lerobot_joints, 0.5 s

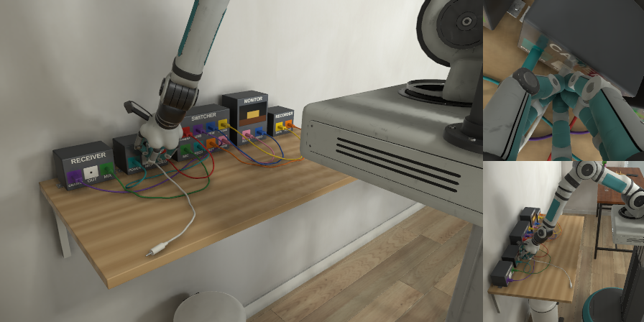R joints -21 52 102 50 -17 75, 703 185 977, 63 0 -77, -24 -95 -19, 4, tips 0 -10 145, 10 -2 149, 1 7 147, -10 8 150, -14 -6 148. Torso joints 862. Base. Camera -161 588 1336, 71 -59 -38, -63 -77 1
{"j1.pos": -20.8, "j2.pos": 51.7, "j3.pos": 101.8, "j4.pos": 50.2, "j5.pos": -17.1, "j6.pos": 75.5, "grip.pos": 3, "thumb_x.pos": 0.0, "thumb_y.pos": -10.0, "thumb_z.pos": 145.0, "index_x.pos": 9.7, "index_y.pos": -1.6, "index_z.pos": 148.6, "middle_x.pos": 0.8, "middle_y.pos": 6.6, "middle_z.pos": 147.1, "ring_x.pos": -10.4, "ring_y.pos": 8.5, "ring_z.pos": 150.2, "little_x.pos": -14.0, "little_y.pos": -6.3, "little_z.pos": 148.3, "t1.pos": 862.0, "forward.pos": 0.0, "left.pos": 0.0, "turn_left.pos": 0.0}

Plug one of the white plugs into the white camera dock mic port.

{"j1.pos": -20.9, "j2.pos": 51.7, "j3.pos": 101.9, "j4.pos": 49.5, "j5.pos": -17.6, "j6.pos": 76.3, "grip.pos": 12, "thumb_x.pos": 0.0, "thumb_y.pos": -18.1, "thumb_z.pos": 146.0, "index_x.pos": 20.5, "index_y.pos": -4.5, "index_z.pos": 146.5, "middle_x.pos": 7.4, "middle_y.pos": 12.9, "middle_z.pos": 146.7, "ring_x.pos": -14.0, "ring_y.pos": 14.0, "ring_z.pos": 145.9, "little_x.pos": -15.6, "little_y.pos": -5.3, "little_z.pos": 146.7, "t1.pos": 862.0, "forward.pos": 0.1, "left.pos": 0.0, "turn_left.pos": 0.0}
